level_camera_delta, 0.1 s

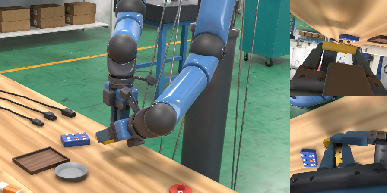R -43 500 1153, 0 100 0, 58 0 -81, 19. L -55 509 1139, -50 50 71, -81 0 -58, 74. Camera 579, 2 33 94, 100 -5 0

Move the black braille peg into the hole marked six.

R500502501 L500500500500500500488
